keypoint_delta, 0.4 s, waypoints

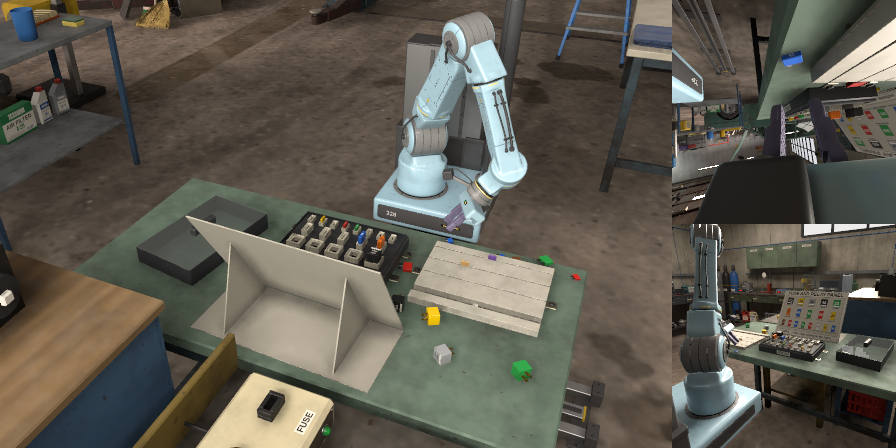R 285 887 1346, -65 76 0, 1 1 -100, 26. Base. Camera 941, 0 56 83, 100 1 0

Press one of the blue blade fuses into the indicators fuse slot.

R545544509457456481465456482 B500500500
